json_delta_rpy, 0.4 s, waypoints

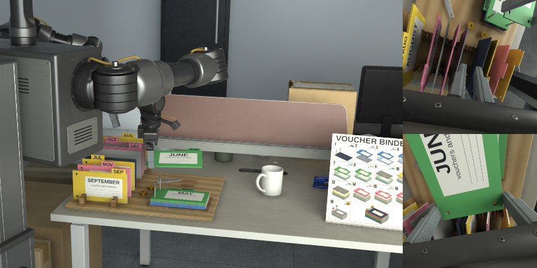R 542 -82 922, 22 9 -97, -87 -43 -24, 104. L 602 105 995, -4 -36 -93, -92 -35 18, 14. Base. Camera -981 -974 1489, 87 41 -27, 43 -90 3

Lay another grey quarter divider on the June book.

{"right": {"position": {"x": 2.6, "y": -23.8, "z": -30.4}, "rotation": {"roll": -5.1, "pitch": 11.7, "yaw": -9.2}, "grip": 0.86}, "left": {"position": {"x": -4.0, "y": 28.4, "z": -46.1}, "rotation": {"roll": 4.3, "pitch": -9.0, "yaw": -4.3}}}
